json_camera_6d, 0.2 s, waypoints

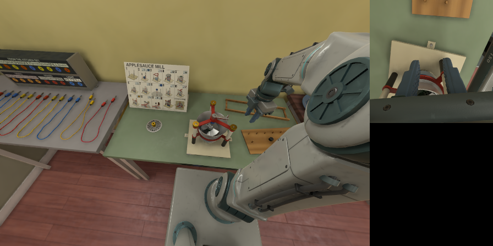R 300 -29 565, 0 59 81, 22 79 -58, 32. Base. Camera 651, 0 -59 -81
{"arm": {"position": [0.300, -0.029, 0.565], "rotation": [0.975, -0.178, 0.129, 0.220, 0.787, -0.576], "gripper": 0.032}, "base": [0.000, 0.000, 0.000]}

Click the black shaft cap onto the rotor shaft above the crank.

{"arm": {"position": [0.351, -0.013, 0.583], "rotation": [0.938, -0.280, 0.204, 0.346, 0.757, -0.554], "gripper": 0.032}, "base": [0.000, 0.000, 0.000]}
